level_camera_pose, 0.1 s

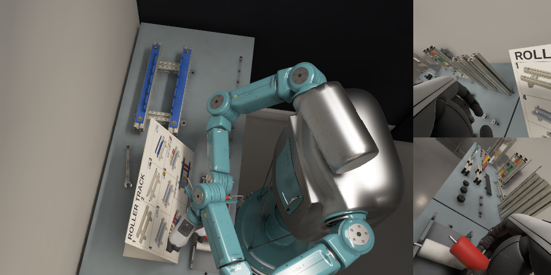R 51 1490 332, -4 100 -7, -47 -8 -88, 24, tips 16 27 124, 21 66 125, 3 65 125. L -21 1316 274, 0 100 0, 60 0 80, 9, tips 18 -30 106, 18 -64 108, 6 -44 74. Base. Camera 2365, 4 91 42, 100 -4 0
R513873333496600493453492412024t500500500i500500500m500500500 L495829318500600500560500580009t500500500i500500500m500500500 B500500500

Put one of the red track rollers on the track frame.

R510868348498600498432497427009t501517496i500490497m501493498
